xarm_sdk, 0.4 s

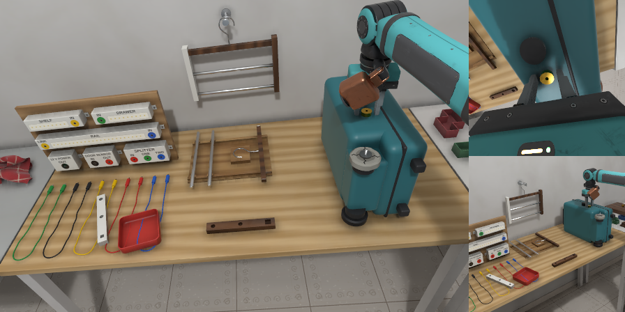R 714 -151 1054, 0 0 -100, -53 -85 0, 38. Camera 160 393 1570, 72 -22 -66, -39 -91 -12
arm.set_servo_cartesian([714.0, -150.5, 1054.5, -179.9, 0.2, -32.1])
arm.set_gripper_position(295)

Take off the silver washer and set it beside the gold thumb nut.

arm.set_servo_cartesian([694.7, -134.7, 1074.2, -179.8, -0.1, -34.7])
